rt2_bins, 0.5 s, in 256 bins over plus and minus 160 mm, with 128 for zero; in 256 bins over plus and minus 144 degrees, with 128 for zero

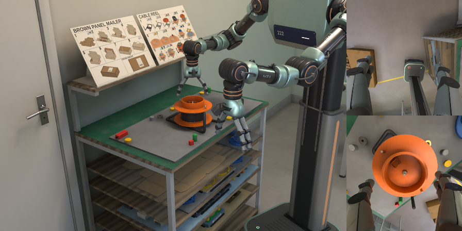R 377 -408 178, 1 -1 -100, -92 38 -1, 126, tips 0 -74 146, 12 73 147, -12 73 147. L 657 236 269, 0 0 -100, 0 -100 0, 126, tips 0 75 145, 12 -74 147, -12 -74 147. Base. Camera 1404 1114 853, -47 -79 -40, -85 53 -4

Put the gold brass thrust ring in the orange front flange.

0 128 128 131 128 128 128 0 128 128 128 128 129 128 128 129 128 128 128 128 128 128 128 0 128 128 128 128 128 128 128 128 128 128 128 128
